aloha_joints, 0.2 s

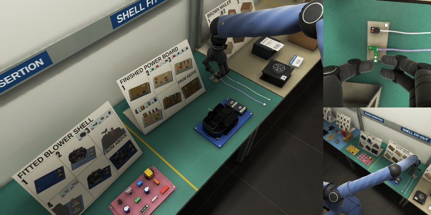R joints -51 127 -1 64 -42 43 -57, 695 -933 847, -1 1 -100, -93 37 1, 13, tips 0 -19 159, 15 17 160, -15 17 160. Torso joints 608. Base. Camera 493 68 1804, 31 -55 -78, -91 -41 -7
[-0.892, 2.210, -0.018, 1.118, -0.741, 0.751, -0.993, 0.09, 0.000, -0.019, 0.159, 0.015, 0.017, 0.160, -0.015, 0.017, 0.160, 0.608, 0.000, 0.000, 0.000]

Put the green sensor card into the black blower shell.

[-0.909, 2.212, -0.010, 1.107, -0.734, 0.755, -0.990, 0.09, 0.000, -0.019, 0.159, 0.015, 0.017, 0.160, -0.015, 0.017, 0.159, 0.608, 0.000, 0.000, 0.000]
